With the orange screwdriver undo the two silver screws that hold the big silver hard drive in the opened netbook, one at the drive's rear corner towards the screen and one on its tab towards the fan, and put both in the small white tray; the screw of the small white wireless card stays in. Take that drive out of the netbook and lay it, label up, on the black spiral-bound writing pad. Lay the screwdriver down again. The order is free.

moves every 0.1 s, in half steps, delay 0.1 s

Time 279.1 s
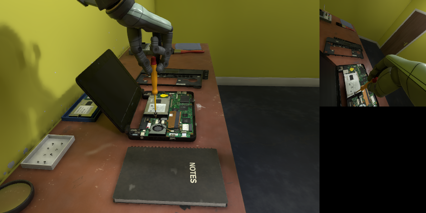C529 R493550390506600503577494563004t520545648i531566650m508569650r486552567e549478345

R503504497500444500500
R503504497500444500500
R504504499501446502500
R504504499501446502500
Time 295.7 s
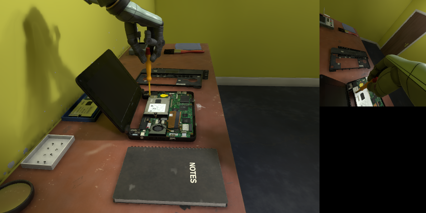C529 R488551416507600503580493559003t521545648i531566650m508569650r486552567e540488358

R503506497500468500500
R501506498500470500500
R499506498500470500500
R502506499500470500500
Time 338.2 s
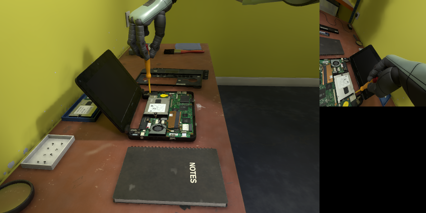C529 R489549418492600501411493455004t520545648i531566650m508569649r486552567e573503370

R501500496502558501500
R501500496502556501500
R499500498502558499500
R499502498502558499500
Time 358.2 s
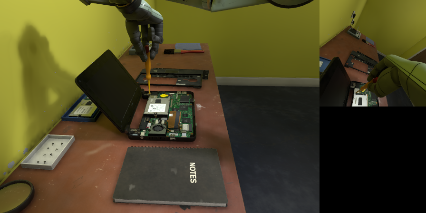C529 R487550416507600505550492587003t519545648i531565650m507569650r486552567e553500351

R502500499499508498500
hold
hold
hold
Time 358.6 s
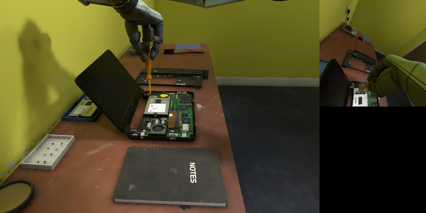C529 R488550416508600504554492584003t519545648i531565650m507569650r486552567e550497353

R498502501
R496506501
hold
hold
hold
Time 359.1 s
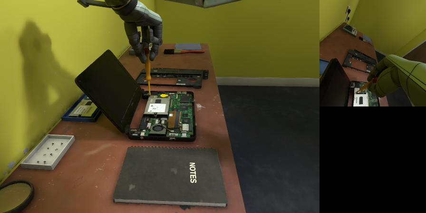C529 R487550417508600504554492584003t519545648i531565650m507569650r486552567e549497353

hold
hold
hold
R500500500500498500500
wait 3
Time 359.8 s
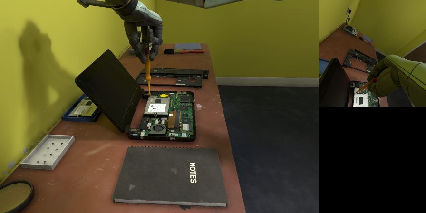C529 R487551417508600504554492584003t519545648i531565650m507569650r486552567e549497353

hold
hold
R502502499
R502504499
R500504500
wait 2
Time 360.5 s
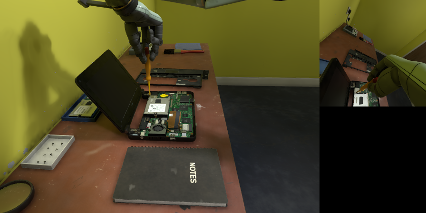C529 R487551417508600505554492584003t519545648i531565650m507569650r486552567e549497353

R501504498500486500500
R501504498500470500500
R503504497500456500500
R505504497500444500500
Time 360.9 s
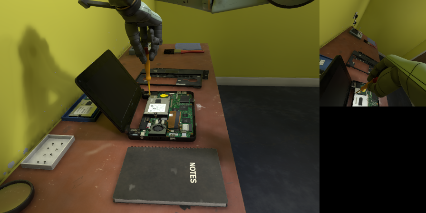C529 R487551416507600506540492591003t519545648i531565650m507568649r486552567e553500351

R505504497500438500500
R505504497500438500500
R506504498500436500500
R506504498501436502500
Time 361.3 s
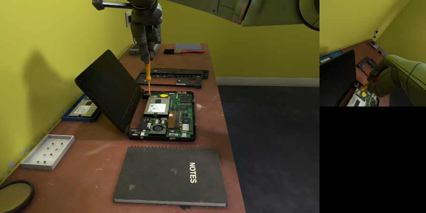C529 R488551416504600508496492600003t519545648i531565650m507568649r486552567e567508347

R506504498501438502500
R506504498500438500500
R504504499500438500500
R504504501498440501500
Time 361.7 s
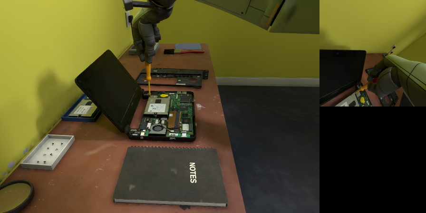C529 R488551416501600509451492587003t519545648i531565650m507568649r486552567e579513344

R504504501499440502500
R504504501501442502500
R506504500500442500500
R504504501498442501500
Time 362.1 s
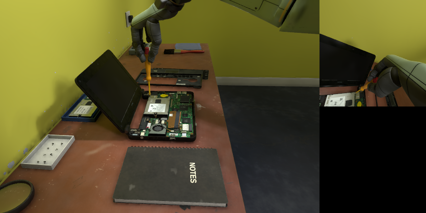C529 R489551416496600509418492557003t519545648i531565650m507568649r486552567e585514345

R503504503498442501500
R503504503498440501500
R503504503498438501500
R503504505500436500500
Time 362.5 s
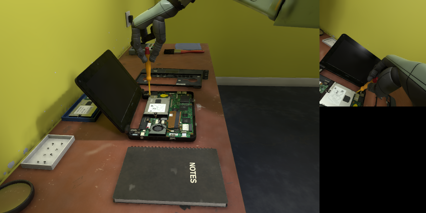C529 R489551416493600506402492516003t519545648i531565650m507568649r486552567e584513351

R503504505500436500500
R503504503498438499500
R501504504498438499500
R502504506498436501500
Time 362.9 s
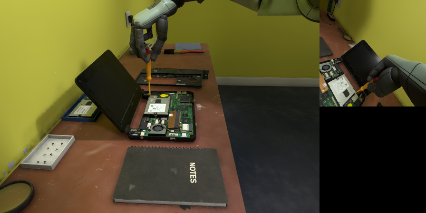C529 R490551417491600503405492470003t519545648i531565650m507568649r486552567e578508363

R501504504498436501500
R499504504499438498500
R499504504499438498500
R499504502499438498500
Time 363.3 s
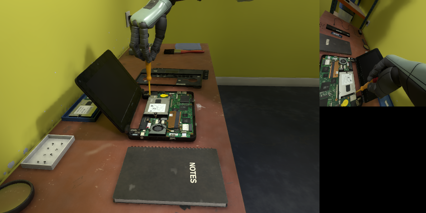C529 R490551418491600498430492429003t519545648i531565650m507568649r486552567e569498376

R499504502499444498500
R501504502499456498500
R500502500499472498500
R500502500500488500500t502516494i498491496
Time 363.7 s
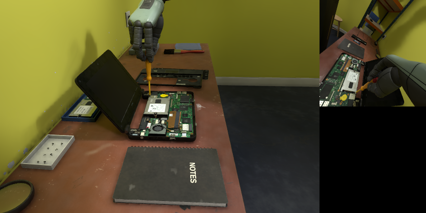C529 R490551418492600495460492409003t519545648i531565650m507568649r486552567e558485386

R500504500500496500500
hold
hold
R502498499
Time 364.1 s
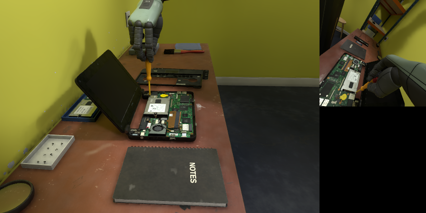C529 R489551418492600495463492407003t520545648i531565649m507568649r486552567e556483388

R502492499
R500490500500506500500
R500492500500514500500
R501496498500524500500
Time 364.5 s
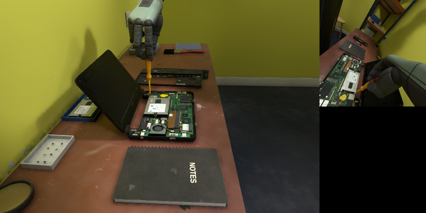C529 R489549418493600495460492409003t520545648i531565649m507568649r486552567e557484387

R501496498500536500500
R503498497500546500500
R501500498500554500500
R501500496500556500500
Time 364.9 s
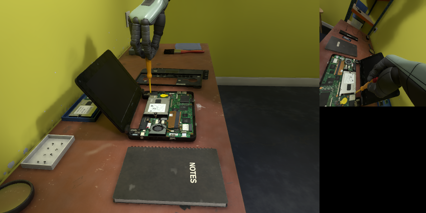C529 R490549418492600497435493425003t520545648i531565649m507568649r486552567e564493381

R501500496500556500500
R501500496501556502500
R499502498501556502500
R499502496500556500500
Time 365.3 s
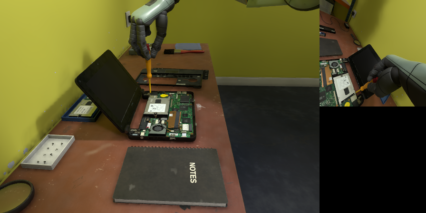C529 R490549417492600501409493459003t520545648i531565649m507568649r486552567e574504370

R499500496500556500500
R499500496501556502500
R499500496502556499500
R499502496502556499500
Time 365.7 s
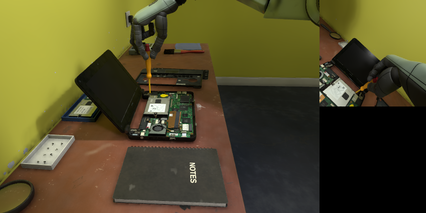C529 R490549417492600504400492502003t520545648i531565649m507568649r486552567e581510358

R499502496502554499500
R499502496502554499500
R497500497502556499500
R495500497500556500500
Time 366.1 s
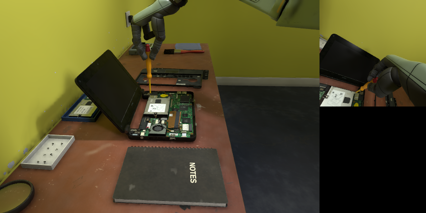C529 R490549416495600507410493543003t520545648i531565649m507568649r486552567e584513349

R495500497500556500500
R496500499502556499500
R498502499501556498500
R498502499501556498500
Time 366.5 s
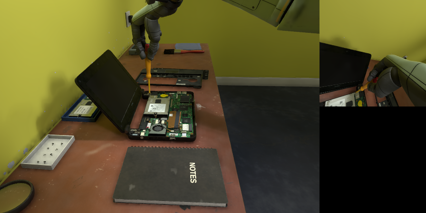C529 R489549416498600508436492577003t520545648i531565649m507568649r486552567e584514345

R496500499501556498500t500515495
R496500499499558498500
R496500499500558500500
R496500501499556498500
